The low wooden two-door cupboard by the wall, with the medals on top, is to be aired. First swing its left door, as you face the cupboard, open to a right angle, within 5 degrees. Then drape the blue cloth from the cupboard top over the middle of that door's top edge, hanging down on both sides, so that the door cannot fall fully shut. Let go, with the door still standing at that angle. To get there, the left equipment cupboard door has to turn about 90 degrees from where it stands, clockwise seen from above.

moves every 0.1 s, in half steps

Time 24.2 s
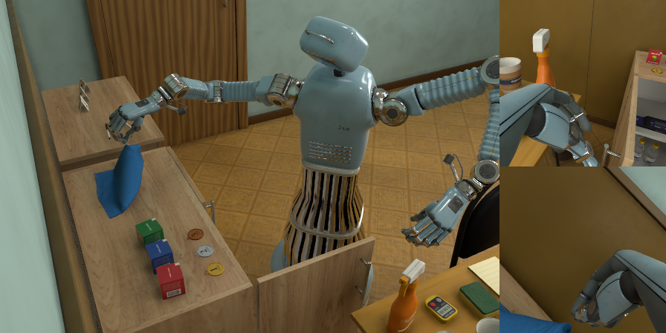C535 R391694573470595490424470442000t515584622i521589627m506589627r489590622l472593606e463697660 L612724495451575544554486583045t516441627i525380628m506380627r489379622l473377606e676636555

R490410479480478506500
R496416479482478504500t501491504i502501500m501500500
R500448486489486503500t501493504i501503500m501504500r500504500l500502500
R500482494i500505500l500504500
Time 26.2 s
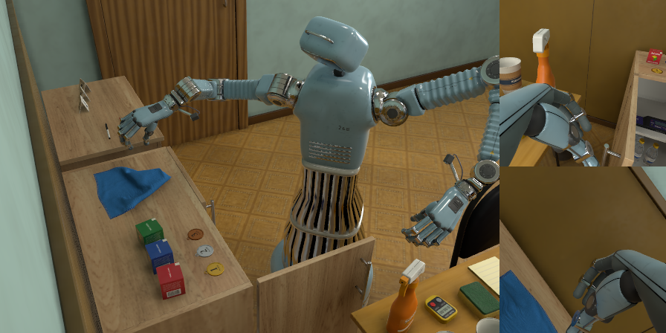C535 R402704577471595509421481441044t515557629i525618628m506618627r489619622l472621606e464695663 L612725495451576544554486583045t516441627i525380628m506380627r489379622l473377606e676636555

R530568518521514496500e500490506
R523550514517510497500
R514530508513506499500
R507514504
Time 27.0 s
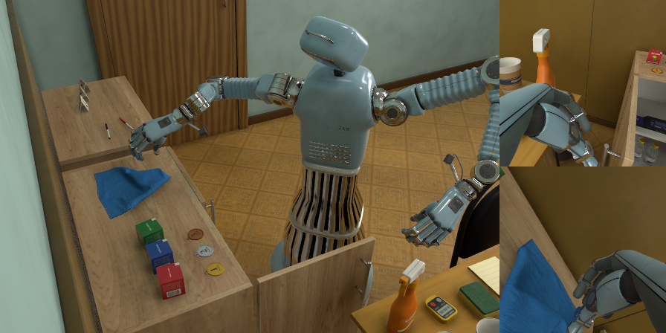C535 R408716581474593524416491446042t516560627i525618628m506618627r489619622l472621606e464694663 L612725495451575544554486583045t516441627i525380628m506380627r489379622l473377606e676636555

R474506486
R457510478t500496500
R445514471
R438518466
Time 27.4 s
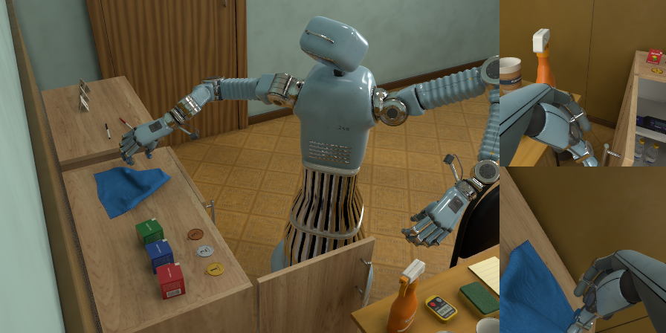C535 R399718576474593525416491446049t516556628i525622628m506622627r489622622l472625606e460693658 L612725495451575544554486583045t516441627i525380628m506380627r489379622l473377606e676636555

R436522465
R435530464
R436538465
R440548469e483502463
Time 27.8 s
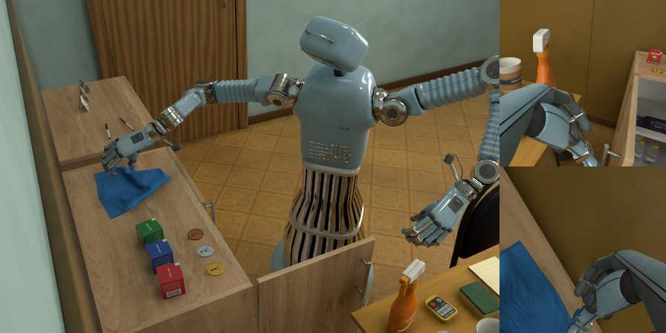C535 R385725568475593525416492446050t516556628i525622628m506622627r489623622l472625606e455692649 L612725495451576544554486583045t516441627i525380628m506380627r489379622l473377606e676636555

R450556473
R466558480
R482554487
R491540494
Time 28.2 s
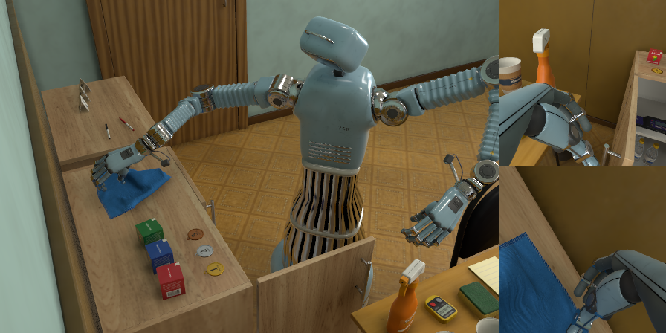C535 R377737564474593525416491446050t516556628i525622628m506622627r489623622l472625606e453695642 L612725495451576544554486583045t516441627i525380628m506380627r489379622l473377606e676636555

R496528499
R500516500
R500508500
R500504500
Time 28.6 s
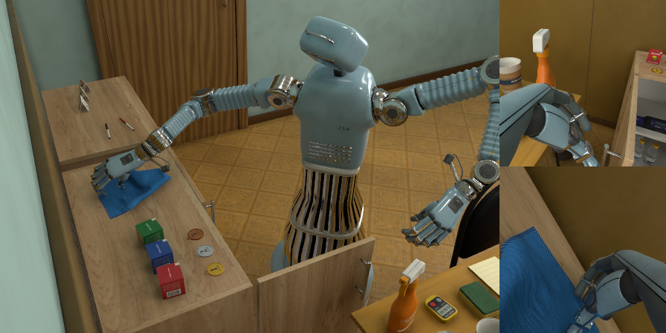C535 R376741564474593524416491446050t516556628i525622628m506622627r489623622l472625606e453698641 L612724495451576544554486583045t516441627i525380628m506380627r489379622l473377606e676636555

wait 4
R501502501
hold
hold
Rt501499500
hold
hold
R500504500
R500506500
hold
hold
R499508501
hold
hold
hold
Rt502499500
hold
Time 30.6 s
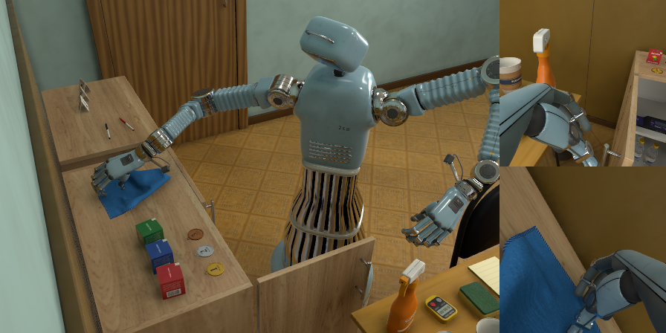C535 R376742564474593525416491446050t516556628i525622628m506622627r489623622l472625606e453698641 L612725495451575544554486583045t516441627i525380628m506380627r489379622l473377606e676636555

hold
Rt501505500i500495500m500495500r500495500l500495500
hold
Ri500495500m500495500r500495500l500495500
Rt501505500i500495500m500495500r500495500l500495500
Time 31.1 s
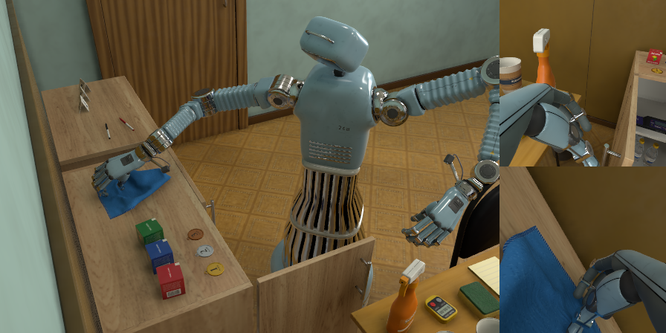C535 R376742564474593524416491446041t516559627i525617628m506617627r489617622l472620606e453698641 L612725495451575544554486583045t516441627i525380628m506380627r489379622l473377606e676636555

Ri500495500m500495500r500495500l500495500
R500508503t500504499i500495500m500495500r500495500l500495500
Rt500504499i500495500m500495500r500495500l500495500
Rt500504499i500495500m500495500r500495500l500495500
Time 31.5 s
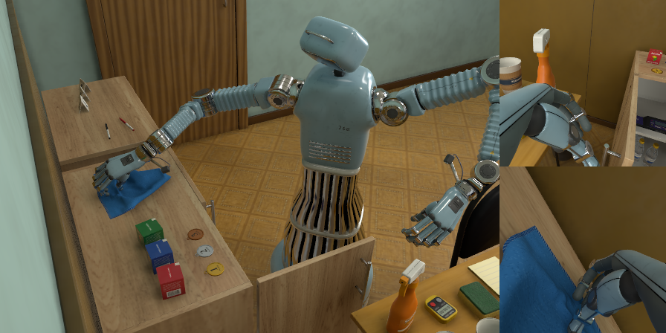C535 R376742563474593524416490446031t516565627i525613627m506610627r489611622l472613606e453699641 L612725495451575544554486583045t516441627i525380628m506380627r489379622l473377606e676636555

Rt501505500i500495500m500495500r500495500l500495500
R501508501t500505501i499495500m500495500r500495500l500495500
Rt500505500i499495500m500495500r500495500l500495500
R501510501t500505499i500495500m500495499r500495500l501495500
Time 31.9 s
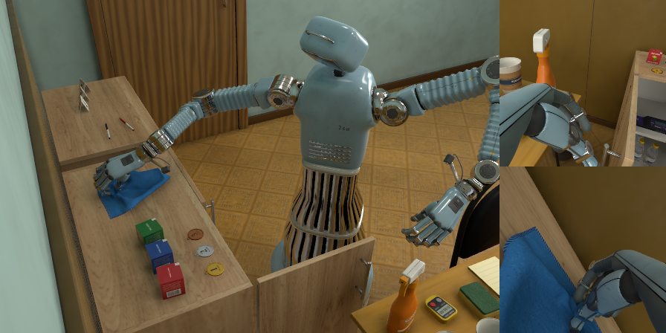C535 R376742563473593524416490446020t516570627i525609627m506604627r489604622l472607606e454699641 L612725495451575544554486583045t516441627i525380628m506380627r489379622l473377606e676636555

Ri500501500m500495500r500495500l501495500
Rm500495500r500495500l500495500
Rt501501499m500496500r500495500l500495500
R497510503t501506499m500495500r500495500l500495500
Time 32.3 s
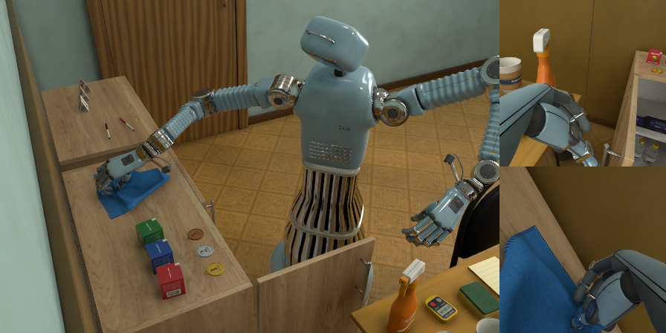C535 R377742563474593524416491446014t515574626i525610627m506598627r489598622l472600606e454699641 L612725496451575544554486583045t516441627i525380628m506380627r489379622l473377606e676636555

Rt501506500m500496500r500495500l500495500
Rm500496500r500495500l500495500
Rt501499500m500496500r500495500l500495500
Rt501500500m500496500r500496500
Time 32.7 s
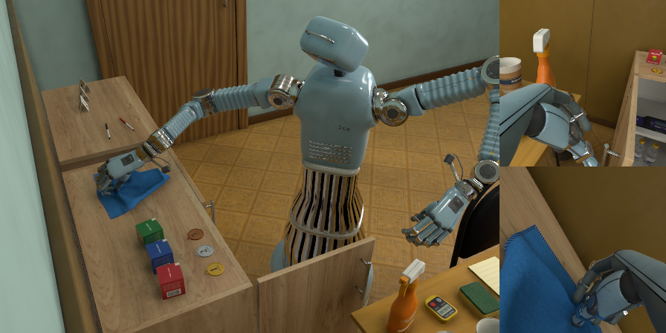C535 R377742564474593524416491446007t515578626i525610627m506593627r489592622l472594606e453699641 L612725495451575544554486583045t516441627i525380628m506380627r489379622l473377606e676636555

R499506501t501506498m500496500
R499506501t501505499
hold
R499506501t501502500
R499508501t501503499
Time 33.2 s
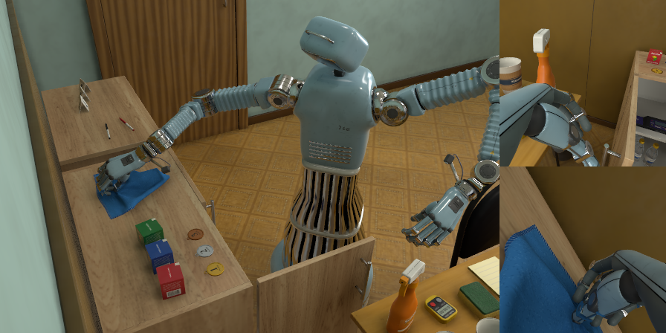C535 R376742563474593524416490446001t516582625i524609626m506591627r489590622l472593606e454699641 L612724495451575544554486583045t516441627i525380628m506380627r489379622l473377606e676636555

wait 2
Rm500501500
hold
Rt500498501r500503500l500502500
Rt501505498i500496500m500497498r500506500l500505500
Rt501513494i499490499m500494497l500505500
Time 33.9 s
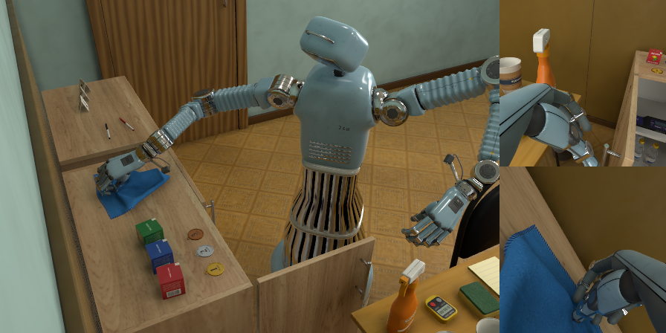C535 R376742563473593524416490446000t517584625i524608626m506592627r489594622l472596606e454699641 L612725495451575544554486583045t516441627i525380628m506380627r489379622l473377606e676636555

Rt502522489i499484497m499490496r500501500l500501500
Rt502521489i499484497m499490497r500496500l500497500
Rr500495500l500496500
Rt501512493
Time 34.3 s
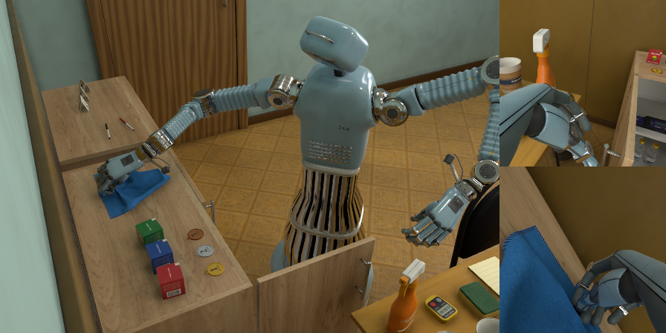C535 R376742563473593524416490446000t517596619i525602625m505586625r489591622l472594606e454699641 L612725495451575544554486583045t516441627i525380628m506380627r489379622l473377606e676636555

R501506501i498489498
R500500500500500500500t499482507i500497502m501503502r500499500l500499500
Rt499488505
Rt499491504i500497502m501503501
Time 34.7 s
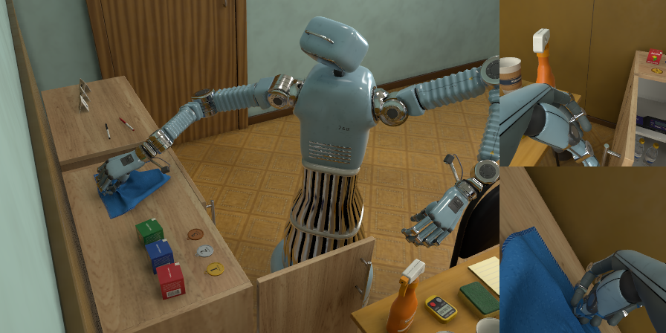C535 R376742563473593524416490446000t518587623i525600627m506586627r489590622l472593606e454699641 L612725495451575544554486583045t516441627i525380628m506380627r489379622l473377606e676636555

Ri500495501
Rt498498501
Rt498498501i500494500
Rt498500500i499494500
Rt498492503i499501500m500509500r500510500l500510500
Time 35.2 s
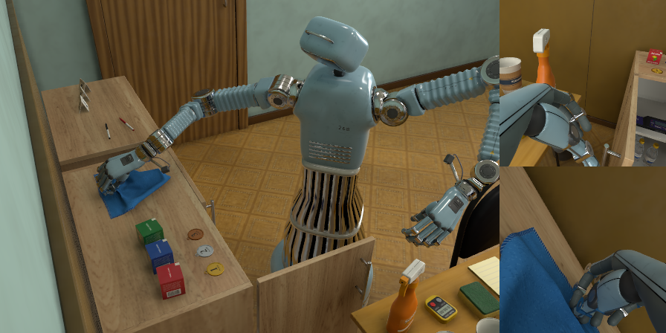C535 R376741563473593524416489446000t518588624i526597628m506586627r489590622l472593606e454699641 L612725495451575544554486583045t516441627i525380628m506380627r489379622l473377606e676636555

R500498503t498486504i500515499m501523500r500522500l500520500
R500488503t498470504i499530498m501536500r500528500l500529500
R500470500t499470502i499531498m500528500r500521501l500520500
R503462497i499515499m500518500r500515500l501513498
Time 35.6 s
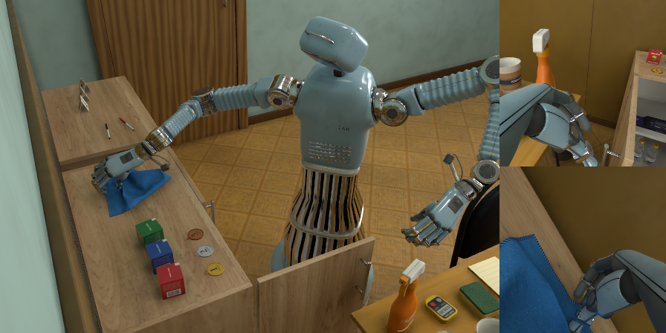C535 R376739564474593524416490446045t516561628i525624627m507619627r489618623l472621607e453697642 L612724495451575544554486583045t516441627i525380628m506380627r489379622l473377606e676636555

R504462496i500502501r500509499l501509499
R508472494m500503500
R513482490
R517490486
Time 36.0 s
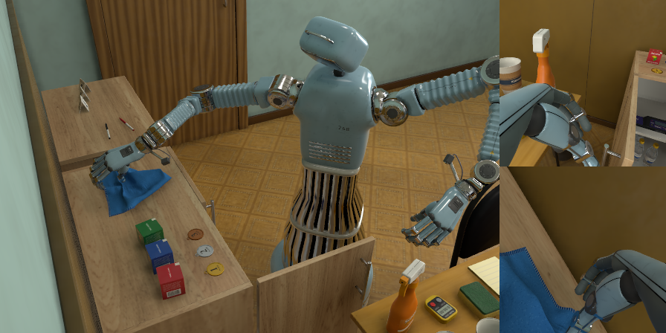C535 R378732562473593524416490446058t516553628i525627628m507626627r489627622l473630606e452694642 L612724495451575544554486583045t516441627i525380628m506380627r489379622l473377606e676636555

R518496484501500499500
R518502484
R517510486
R515516487
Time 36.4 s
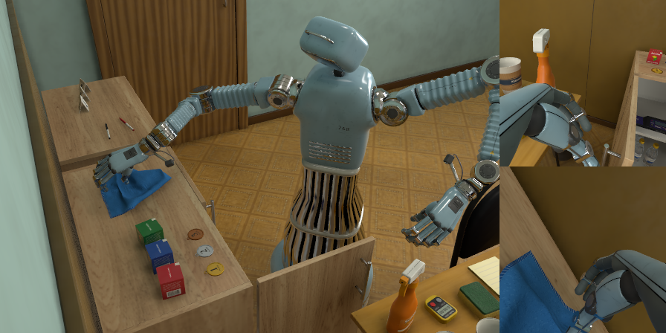C535 R382733559474593525416491446058t516553628i525626628m507626627r489627622l473630606e452695640 L612725495451576544554486583045t516441627i525380628m506380627r489379622l473377606e676636555

R513520490
R508524494
R506524497
R504524499
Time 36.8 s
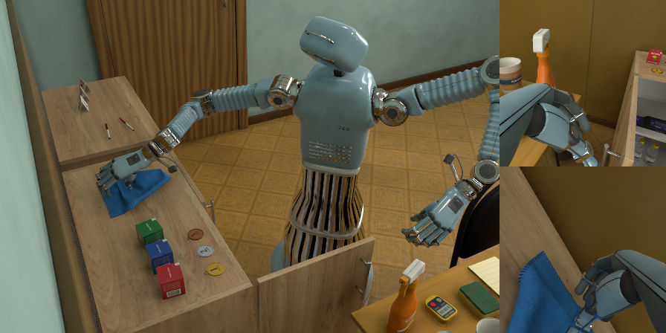C535 R384738557474593525416491446058t516553628i525626628m507626627r489627622l473630606e452698639 L612724495451576544554486583045t516441627i525380628m506380627r489379622l473377606e676636555

R501520499
R500518500
R500514500
R499508501
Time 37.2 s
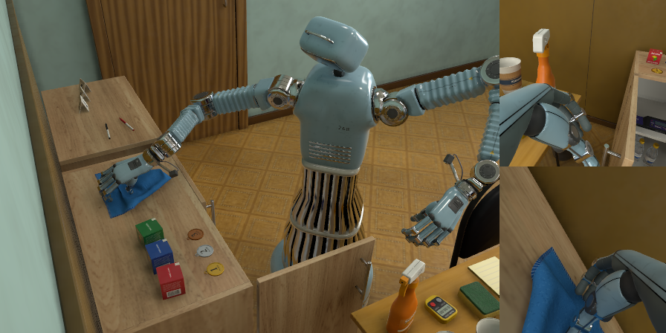C535 R384741557474593524416491446058t516552628i525626628m507626627r489627622l473630606e453700638 L612724495451576544554486583045t516441627i525380628m506380627r489379622l473377606e676636555

hold
hold
Rt501505500i500496500m500495500r500495500l500495500
hold
R500504503500500500500i500496500m500495500r500495500l500495500
